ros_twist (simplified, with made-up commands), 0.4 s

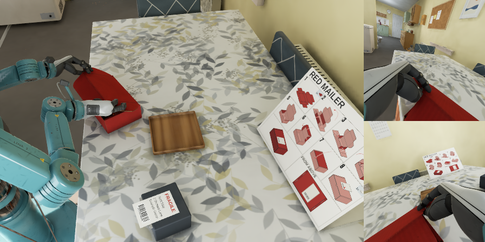R 488 -96 131, 71 46 -53, 57 -82 4, 0, tips 6 51 119, 22 47 124, 12 74 127. L 494 125 140, 70 -46 -55, -56 -82 -3, 0, tips 1 -50 117, 20 -39 118, 9 -71 128. Base. Camera 197 -862 831, 43 55 -71, 78 -62 -1

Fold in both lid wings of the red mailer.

right_twist: {linear: {x: 0.034, y: -0.019, z: 0.106}, angular: {x: 0.00, y: -0.16, z: -0.07}}
right_gripper: {position: 0.000}
right_thumb: {thumb_x: -0.015, thumb_y: -0.045, thumb_z: 0.021}
right_index: {index_x: 0.012, index_y: 0.044, index_z: 0.021}
right_middle: {middle_x: 0.007, middle_y: 0.036, middle_z: 0.014}
left_twist: {linear: {x: 0.041, y: 0.021, z: 0.084}, angular: {x: 0.02, y: -0.08, z: 0.01}}
left_gripper: {position: 0.000}
left_thumb: {thumb_x: -0.001, thumb_y: -0.005, thumb_z: 0.001}
left_index: {index_x: 0.000, index_y: 0.000, index_z: 0.002}
left_middle: {middle_x: 0.000, middle_y: 0.005, middle_z: 0.001}
cmd_vel: {linear: {x: 0.000, y: -0.001}, angular: {z: 0.001}}
